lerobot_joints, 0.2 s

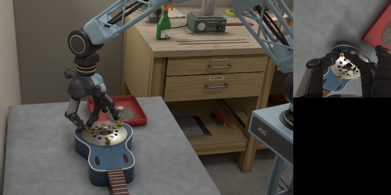R joints 4 40 -38 100 31 50 106, 643 -354 84, 1 0 -100, -95 -31 -1, 11, tips 0 -19 175, 30 104 171, 0 16 177, -30 104 172. Torso joints 507. Camera 1017 730 780, -42 -78 -46, -89 45 7
{"j1.pos": 4.4, "j2.pos": 40.5, "j3.pos": -37.6, "j4.pos": 99.6, "j5.pos": 31.3, "j6.pos": 50.2, "j7.pos": 106.5, "grip.pos": 7, "thumb_x.pos": 0.0, "thumb_y.pos": -18.5, "thumb_z.pos": 174.9, "index_x.pos": 30.3, "index_y.pos": 104.5, "index_z.pos": 171.4, "middle_x.pos": 0.0, "middle_y.pos": 15.7, "middle_z.pos": 177.3, "ring_x.pos": -30.3, "ring_y.pos": 103.6, "ring_z.pos": 171.8, "t1.pos": 507.2}

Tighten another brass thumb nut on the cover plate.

{"j1.pos": 4.3, "j2.pos": 40.5, "j3.pos": -37.5, "j4.pos": 99.6, "j5.pos": 31.2, "j6.pos": 50.2, "j7.pos": 106.4, "grip.pos": 8, "thumb_x.pos": 0.0, "thumb_y.pos": -19.2, "thumb_z.pos": 175.1, "index_x.pos": 30.3, "index_y.pos": 104.4, "index_z.pos": 171.8, "middle_x.pos": 0.0, "middle_y.pos": 16.3, "middle_z.pos": 177.4, "ring_x.pos": -30.3, "ring_y.pos": 103.8, "ring_z.pos": 172.3, "t1.pos": 507.1}
